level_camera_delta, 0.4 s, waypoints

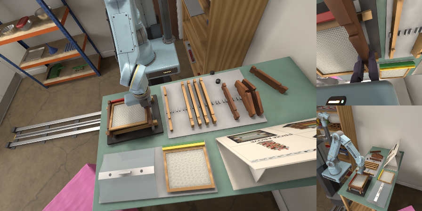R -149 545 320, 2 100 -3, 99 -1 16, 11. Base. Camera 650, -16 86 49, 98 19 0

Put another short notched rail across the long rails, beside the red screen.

R515497502487500498489 B500499500
